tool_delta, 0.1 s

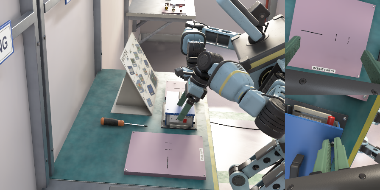R 250 807 1818, -1 100 1, 91 1 40, 8. L 160 691 1396, -42 90 3, 8 1 100, 110. Base. Camera 877, 1 41 91, 100 -3 0

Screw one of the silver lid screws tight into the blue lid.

R499501501500500500510 L500500500 B500500500
